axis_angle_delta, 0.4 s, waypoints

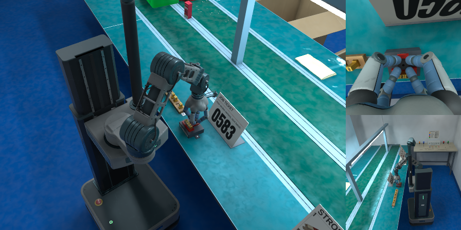R 123 377 815, 0 -1 -100, 52 -86 1, 22, tips 0 -20 157, 20 0 157, 0 21 157, -21 0 157. Base. Camera 893 -336 1935, -55 41 -72, 59 80 0

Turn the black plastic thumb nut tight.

position: 0.0 0.0 0.7; rotation: 0.02 0.00 1.00 46.4; gripper: 2.9; thumb: 0.0 -0.4 0.0; index: 0.4 0.0 0.0; middle: 0.0 0.4 0.0; ring: -0.3 0.0 0.0
base: 0.0 0.0 0.0
